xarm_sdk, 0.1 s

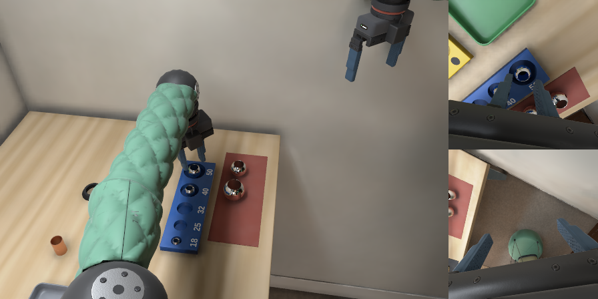R 831 -152 272, 0 0 -100, 0 -100 0, 110. L 969 223 56, 0 -11 -99, 2 -99 11, 36. Camera 330 502 734, 64 -36 -68, -50 -87 0
right.set_servo_cartesian([830.7, -151.8, 272.5, 179.9, 0.1, 0.0])
right.set_gripper_position(850)
left.set_servo_cartesian([968.8, 223.3, 55.9, 173.9, 0.4, 1.2])
left.set_gripper_position(280)

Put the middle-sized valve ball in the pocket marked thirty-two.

right.set_servo_cartesian([830.2, -151.8, 272.9, 179.9, 0.1, 0.0])
left.set_servo_cartesian([971.3, 221.1, 56.2, 174.0, 0.1, 1.2])
